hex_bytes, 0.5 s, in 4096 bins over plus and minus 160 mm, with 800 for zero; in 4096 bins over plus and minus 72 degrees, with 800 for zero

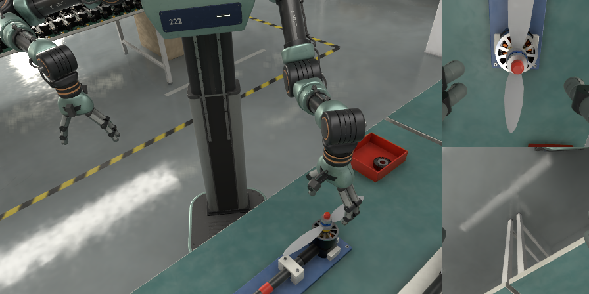R -431 574 782, 0 100 0, 100 0 4, 126, tips 0 -75 146, 12 74 147, -12 74 147. L 201 670 565, -1 100 0, -59 -1 81, 91, tips 0 55 145, 12 -54 147, -12 -54 147. Base. Camera 868, -6 64 77, 100 10 0

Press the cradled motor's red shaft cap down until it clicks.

8008008008008008000008008008008008008008008008007EC8247FC7F57FA80046B800800800800800800800800800800800800
